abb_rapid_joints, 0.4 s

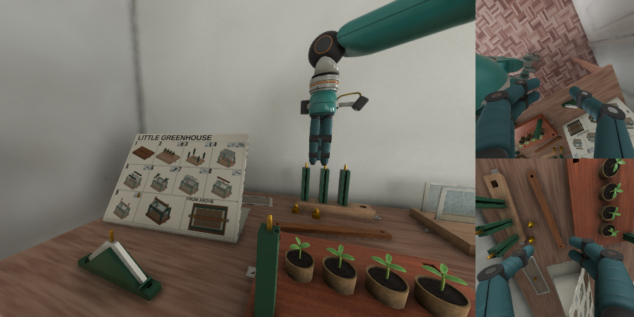R joints 109 81 -97 93 110 -84 -101, 474 -358 199, -1 0 -100, -66 75 1, 53, tips 0 -41 146, 12 30 147, -12 29 147. L joints 115 89 -73 123 -57 100 77, 315 255 312, 0 0 -100, 97 26 0, 45, tips 0 32 146, 12 -31 147, -12 -31 147. Torso joints 482. Base. Head -22 8. Camera 194 -35 247, 92 -37 -14, -37 -93 0
T_ROB_R: MoveAbsJ [109.2,81.5,-97.4,92.9,109.9,-83.9,-101.0], vmax, fine, tool0;
T_ROB_R: g_MoveTo 53.5;
T_ROB_R: Set_thumb [0.0,-41.2,145.5];
T_ROB_R: Set_index [11.5,29.6,146.9];
T_ROB_R: Set_middle [-11.5,29.2,146.8];
T_ROB_L: MoveAbsJ [115.1,89.2,-72.5,123.2,-56.7,99.7,77.3], vmax, fine, tool0;
T_ROB_L: g_MoveTo 45.2;
T_ROB_L: Set_thumb [0.0,31.5,145.6];
T_ROB_L: Set_index [11.5,-30.6,146.6];
T_ROB_L: Set_middle [-11.5,-30.9,146.9];
Set_torso [481.7];
Set_base [0.0,0.0,0.0];
Set_head [-21.9,8.0];

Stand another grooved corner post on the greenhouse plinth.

T_ROB_R: MoveAbsJ [103.9,75.9,-97.4,66.7,110.5,-86.4,-127.3], vmax, fine, tool0;
T_ROB_R: g_MoveTo 36.4;
T_ROB_R: Set_thumb [0.0,-27.6,143.6];
T_ROB_R: Set_index [11.5,20.4,144.9];
T_ROB_R: Set_middle [-11.5,20.1,144.8];
T_ROB_L: MoveAbsJ [115.0,89.2,-72.6,123.2,-56.7,99.7,77.2], vmax, fine, tool0;
T_ROB_L: g_MoveTo 45.5;
T_ROB_L: Set_thumb [0.0,31.7,145.6];
T_ROB_L: Set_index [11.5,-31.2,146.6];
T_ROB_L: Set_middle [-11.5,-31.1,146.9];
Set_base [-0.1,-0.2,0.0];
